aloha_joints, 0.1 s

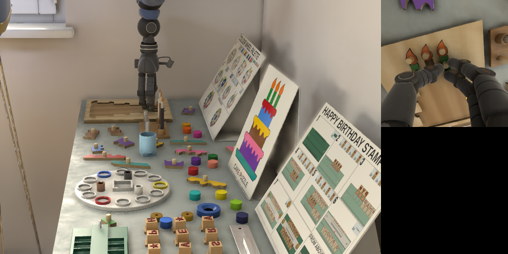R joints 85 -9 -119 85 -66 -3 -62, 609 236 40, -1 -8 -100, -40 -92 7, 2, tips 0 -12 177, 15 15 179, -15 10 177. Torso joints 826. Camera 291 -1867 648, 21 93 -31, 98 -21 2
[1.477, -0.159, -2.072, 1.487, -1.155, -0.044, -1.075, 0.01, 0.000, -0.012, 0.177, 0.015, 0.015, 0.179, -0.015, 0.010, 0.177, 0.826]

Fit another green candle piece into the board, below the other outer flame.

[1.477, -0.159, -2.072, 1.487, -1.155, -0.044, -1.075, 0.02, 0.000, -0.013, 0.177, 0.015, 0.015, 0.179, -0.015, 0.011, 0.177, 0.826]
